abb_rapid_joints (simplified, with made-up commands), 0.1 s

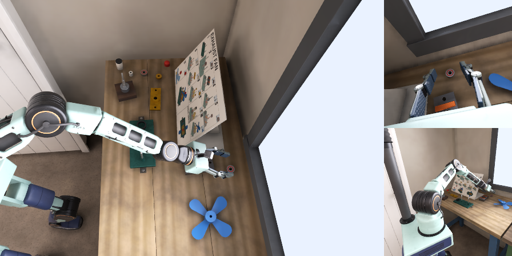R joints -41 69 -31 69 145 9 66, 816 300 73, 79 19 -58, 23 -97 0, 69. Torso joints 356. Base. Camera 657 -104 1058, 1 48 -88, 99 13 8
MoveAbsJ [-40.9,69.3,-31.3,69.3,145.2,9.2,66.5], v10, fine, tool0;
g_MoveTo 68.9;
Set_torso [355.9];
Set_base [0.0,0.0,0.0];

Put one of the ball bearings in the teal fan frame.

MoveAbsJ [-39.7,72.1,-30.6,65.5,145.2,8.3,66.8], v200, fine, tool0;
g_MoveTo 53.6;
